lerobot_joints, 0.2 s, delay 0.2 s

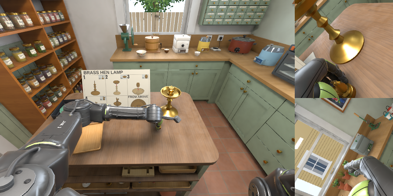R joints 55 -1 -6 138 -63 -100 90, 408 -359 1356, 93 -36 10, -34 -93 -12, 96, tips 15 -12 123, 21 106 124, 4 106 125, -13 107 122, -28 104 102. L joints 65 42 -84 103 33 -76 81, 535 189 879, 0 0 -100, -97 -25 0, 28, tips 15 -25 124, 21 -70 125, 4 -66 126, -12 -64 121, -27 -64 109. Torso joints 455. Base. Head 27 38. Camera 101 40 1437, 70 36 -61, 45 -89 0
{"right_j1.pos": 54.8, "right_j2.pos": -0.8, "right_j3.pos": -6.3, "right_j4.pos": 138.5, "right_j5.pos": -63.3, "right_j6.pos": -99.8, "right_j7.pos": 89.6, "right_grip.pos": 100, "right_thumb_x.pos": 14.9, "right_thumb_y.pos": -12.0, "right_thumb_z.pos": 123.1, "right_index_x.pos": 21.1, "right_index_y.pos": 105.7, "right_index_z.pos": 124.2, "right_middle_x.pos": 3.9, "right_middle_y.pos": 106.3, "right_middle_z.pos": 125.3, "right_ring_x.pos": -12.5, "right_ring_y.pos": 106.7, "right_ring_z.pos": 121.6, "right_little_x.pos": -28.2, "right_little_y.pos": 104.4, "right_little_z.pos": 102.2, "left_j1.pos": 65.4, "left_j2.pos": 42.4, "left_j3.pos": -83.6, "left_j4.pos": 102.5, "left_j5.pos": 32.9, "left_j6.pos": -75.8, "left_j7.pos": 81.3, "left_grip.pos": 29, "left_thumb_x.pos": 15.1, "left_thumb_y.pos": -25.4, "left_thumb_z.pos": 124.4, "left_index_x.pos": 20.8, "left_index_y.pos": -69.8, "left_index_z.pos": 125.2, "left_middle_x.pos": 3.8, "left_middle_y.pos": -66.2, "left_middle_z.pos": 125.6, "left_ring_x.pos": -12.4, "left_ring_y.pos": -64.2, "left_ring_z.pos": 121.2, "left_little_x.pos": -27.4, "left_little_y.pos": -64.4, "left_little_z.pos": 109.0, "t1.pos": 455.4, "forward.pos": 0.0, "left.pos": 0.0, "turn_left.pos": 0.0, "pan.pos": 27.0, "tilt.pos": 37.7}

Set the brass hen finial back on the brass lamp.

{"right_j1.pos": 54.8, "right_j2.pos": -0.8, "right_j3.pos": -6.3, "right_j4.pos": 138.5, "right_j5.pos": -63.3, "right_j6.pos": -99.8, "right_j7.pos": 89.6, "right_grip.pos": 100, "right_thumb_x.pos": 14.9, "right_thumb_y.pos": -12.0, "right_thumb_z.pos": 123.1, "right_index_x.pos": 21.1, "right_index_y.pos": 105.6, "right_index_z.pos": 124.3, "right_middle_x.pos": 3.9, "right_middle_y.pos": 106.3, "right_middle_z.pos": 125.3, "right_ring_x.pos": -12.6, "right_ring_y.pos": 106.7, "right_ring_z.pos": 121.6, "right_little_x.pos": -28.2, "right_little_y.pos": 104.3, "right_little_z.pos": 102.2, "left_j1.pos": 65.4, "left_j2.pos": 42.4, "left_j3.pos": -83.6, "left_j4.pos": 102.5, "left_j5.pos": 32.9, "left_j6.pos": -75.8, "left_j7.pos": 81.3, "left_grip.pos": 10, "left_thumb_x.pos": 15.5, "left_thumb_y.pos": -40.2, "left_thumb_z.pos": 120.9, "left_index_x.pos": 21.1, "left_index_y.pos": -60.9, "left_index_z.pos": 123.3, "left_middle_x.pos": 4.6, "left_middle_y.pos": -60.3, "left_middle_z.pos": 123.4, "left_ring_x.pos": -12.4, "left_ring_y.pos": -61.6, "left_ring_z.pos": 121.2, "left_little_x.pos": -27.5, "left_little_y.pos": -63.1, "left_little_z.pos": 109.0, "t1.pos": 455.4, "forward.pos": -0.1, "left.pos": -0.1, "turn_left.pos": 0.0, "pan.pos": 26.9, "tilt.pos": 37.8}
